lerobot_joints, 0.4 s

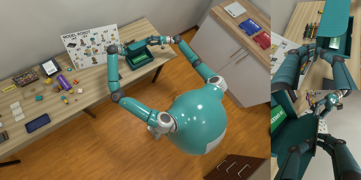R joints 68 41 -8 96 84 -49 -30, 667 -71 978, 52 84 -14, 6 13 99, 0, tips 0 -7 145, 12 11 146, -12 8 146. L joints 102 52 -40 66 93 -76 38, 710 117 947, 30 -58 -75, -95 -18 -24, 0, tips 0 8 146, 12 -7 146, -12 -7 147. Torso joints 351. Base. Camera 135 477 1877, 25 -25 -94, -56 -83 7
{"right_j1.pos": 68.0, "right_j2.pos": 41.1, "right_j3.pos": -8.2, "right_j4.pos": 96.1, "right_j5.pos": 84.1, "right_j6.pos": -49.0, "right_j7.pos": -29.5, "right_grip.pos": 0, "right_thumb_x.pos": 0.0, "right_thumb_y.pos": -7.3, "right_thumb_z.pos": 145.3, "right_index_x.pos": 11.5, "right_index_y.pos": 11.3, "right_index_z.pos": 146.3, "right_middle_x.pos": -11.5, "right_middle_y.pos": 8.0, "right_middle_z.pos": 146.2, "left_j1.pos": 101.5, "left_j2.pos": 51.9, "left_j3.pos": -39.9, "left_j4.pos": 65.8, "left_j5.pos": 93.2, "left_j6.pos": -76.1, "left_j7.pos": 38.1, "left_grip.pos": 0, "left_thumb_x.pos": 0.0, "left_thumb_y.pos": 8.4, "left_thumb_z.pos": 145.6, "left_index_x.pos": 11.5, "left_index_y.pos": -7.2, "left_index_z.pos": 146.2, "left_middle_x.pos": -11.5, "left_middle_y.pos": -7.1, "left_middle_z.pos": 147.1, "t1.pos": 351.1, "forward.pos": 0.0, "left.pos": 0.0, "turn_left.pos": 0.0}

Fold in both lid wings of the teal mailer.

{"right_j1.pos": 74.8, "right_j2.pos": 43.6, "right_j3.pos": -9.8, "right_j4.pos": 91.3, "right_j5.pos": 86.6, "right_j6.pos": -58.6, "right_j7.pos": -9.3, "right_grip.pos": 16, "right_thumb_x.pos": 0.0, "right_thumb_y.pos": -20.6, "right_thumb_z.pos": 145.8, "right_index_x.pos": 11.5, "right_index_y.pos": 23.5, "right_index_z.pos": 146.5, "right_middle_x.pos": -11.5, "right_middle_y.pos": 20.4, "right_middle_z.pos": 146.3, "left_j1.pos": 101.5, "left_j2.pos": 52.0, "left_j3.pos": -39.8, "left_j4.pos": 65.9, "left_j5.pos": 93.2, "left_j6.pos": -76.1, "left_j7.pos": 38.1, "left_grip.pos": 0, "left_thumb_x.pos": 0.0, "left_thumb_y.pos": -3.6, "left_thumb_z.pos": 139.9, "left_index_x.pos": 11.5, "left_index_y.pos": -1.2, "left_index_z.pos": 142.7, "left_middle_x.pos": -11.5, "left_middle_y.pos": 3.8, "left_middle_z.pos": 142.2, "t1.pos": 351.1, "forward.pos": 0.0, "left.pos": 0.0, "turn_left.pos": 0.0}
